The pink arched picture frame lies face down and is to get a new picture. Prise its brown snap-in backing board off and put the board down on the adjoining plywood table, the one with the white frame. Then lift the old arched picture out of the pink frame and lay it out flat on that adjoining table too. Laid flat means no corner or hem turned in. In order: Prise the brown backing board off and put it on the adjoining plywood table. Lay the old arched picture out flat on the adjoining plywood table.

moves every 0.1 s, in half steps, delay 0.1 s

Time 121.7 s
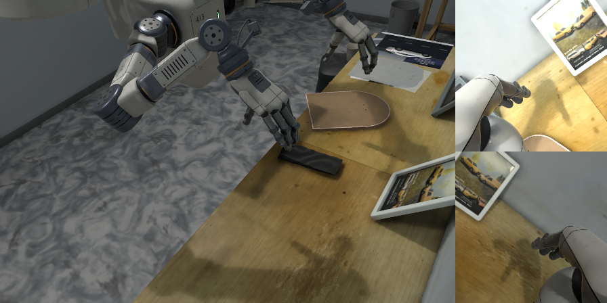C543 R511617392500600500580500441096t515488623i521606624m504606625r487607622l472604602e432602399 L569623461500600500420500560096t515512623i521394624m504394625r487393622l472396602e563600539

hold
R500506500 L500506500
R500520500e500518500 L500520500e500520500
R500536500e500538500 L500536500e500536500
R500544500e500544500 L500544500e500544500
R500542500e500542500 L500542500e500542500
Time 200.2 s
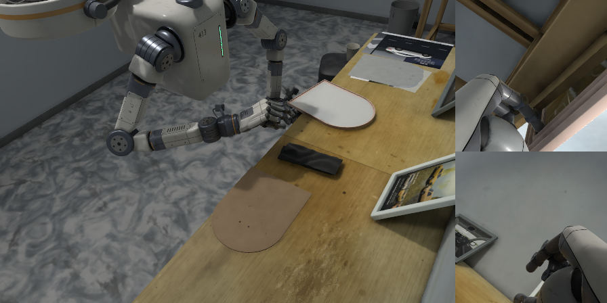C543 R528657451587549507549413505017t515525625i515569626m506544575r490540566l479539560e407660443 L547689508505420441446448566060t521530615i522451622m505460564r490463559l479462554e531654572

R534512571502464501500e554510465 L500498500
R538514569502468501500e562516477 L500496500
R538518569500474500500e558524499 L500494500
R534520568501480498500 L500492500
R530522570501484498500 L500490500
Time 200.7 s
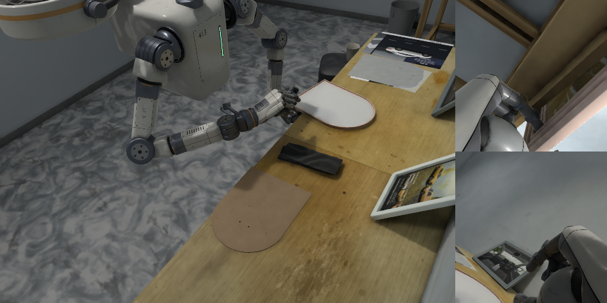C543 R536661472581550532546413519017t515525625i515569626m506544575r490540566l479539560e421664437 L547688508505420441446448566060t521530615i522451622m505460564r490463559l479462554e531653573

R527524570501484498500 L500490500
R527524568501484498500 L500490500
R525526566501486498500 L500490500
R519526554501488498500 L500492500
R510528543501488498500 L500492500
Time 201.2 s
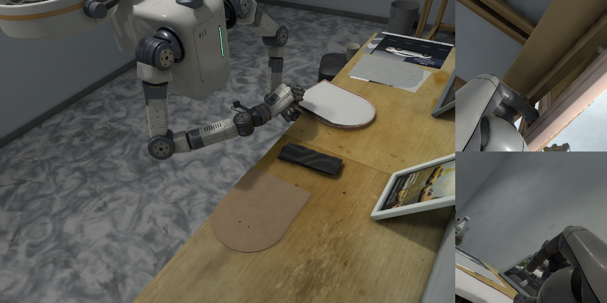C543 R543666489577548543542412524017t515525625i515569626m506544575r490540566l479539560e433671448 L547686508505420441446448566060t521530615i522451622m505460564r490463559l479462554e532651574

R501530531500490500500 L500492500
R496530522500492500500
R495530516500494500500e501500508 L500498500
R495530516500494500500e502500504
R496520512
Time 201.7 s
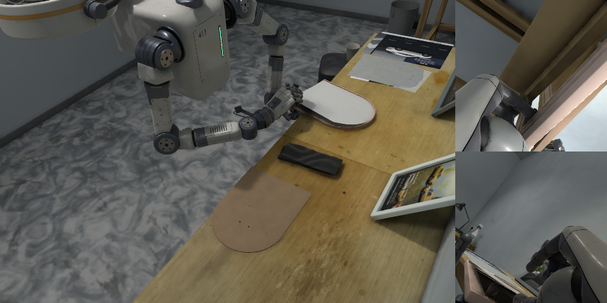C543 R543674498573547550539412527017t515525625i515569626m506544575r490540566l479539560e435672456 L547684508505420441446448566060t521530615i522451622m505460564r490463559l479462554e533650575

hold
hold
hold
R506498505
R514498511
R516498512
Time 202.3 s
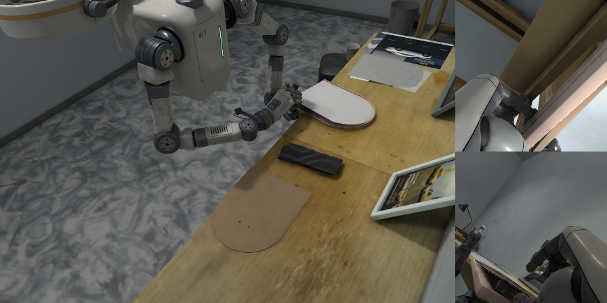C543 R543677500572547551538412527017t515525625i515569626m506544575r490540566l479539560e436673457 L547684508505420441446448566060t521530615i522451622m505460564r490463559l479462554e533650575

R513498512
R511498508
R508498506
R503494502 L500504500
R500488500 L500508500
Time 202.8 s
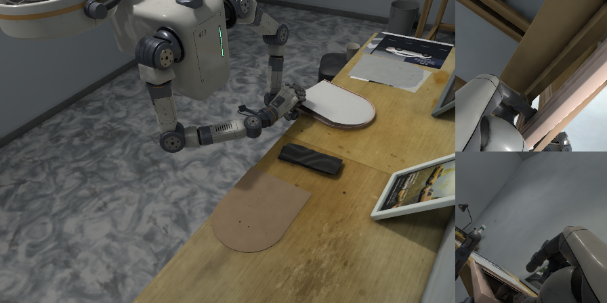C543 R547676503572547551538412527017t515525625i515569626m506544575r490540566l479539560e439673458 L547684508505420441446448566059t521530615i522451622m505460564r490463559l479462554e533650575

R500486500 L500512500
R502486501 L500514500
R503484502 L500514500
R506486505 L500512500
R510490507 L500510500
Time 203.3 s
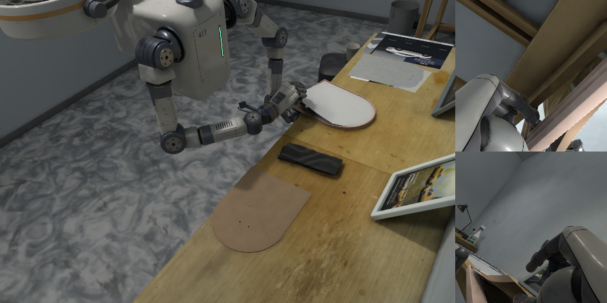C543 R547672503572547551538412527017t515525625i515569626m506544575r490540566l479539560e440673456 L547688508505420441446448566059t521530615i522451622m505460564r490463559l479462554e532652573

R511492508 L500508500
R510494507
R507498508 L500502500
hold
R502498501
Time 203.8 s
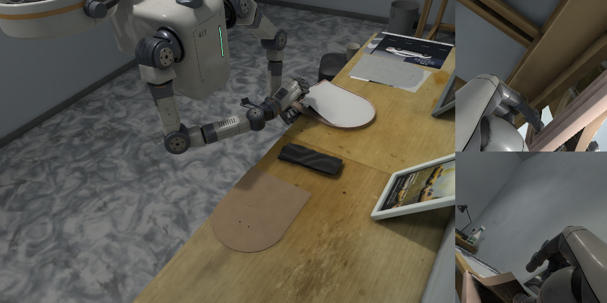C543 R549671505572547551538412528017t515525625i515569626m506544575r490540566l479539560e443673456 L547689508505420441446448566059t521530615i522451622m505460564r490463559l479462554e531654572

hold
R500500500
Rt500507500i500494500 L500502500
R500502500499498502500 L500508500
R500502497498498503500t500507500i500493500 L500514500
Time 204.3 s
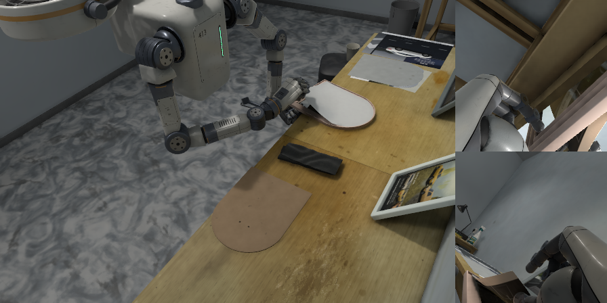C543 R550671506572547551538412528012t515528625i515567626m506543575r490540566l479539560e443673456 L547690508505420441446448566059t521530615i522451622m505460564r490463559l479462554e531654572

R500502497496500505500t500506500i500493500 L500518500
R498504499t500506500i500493500 L499520502
R498504499498498503500t500506499i501493499 L496520509
R498502499499498504500t500506499i501493499 L492516521
R498502499498498503500t500505500i501494500 L485510536
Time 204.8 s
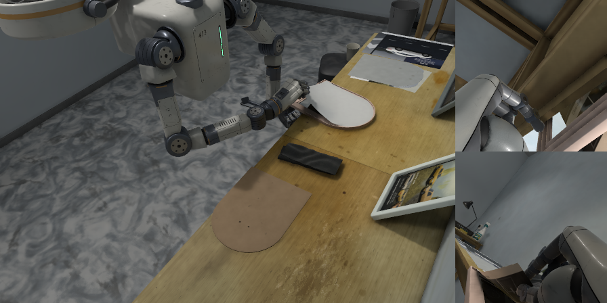C543 R549672505570551551541414530000t515537624i516556626m506543575r490540566l479539560e444672451 L547695509505420441446448566059t521530615i522451622m505460564r490463559l479462554e528658569

R498502499496498505500 L480508550
R498502499496498505500t500505500i501495499e509490469 L479504557
R500504497498498503500t500507499i501494498e508492473 L479502557
R498504499498498503500t500507499e506492479 L479500557
R498502499496500505500t500505498i500496498e508490476 L481496551
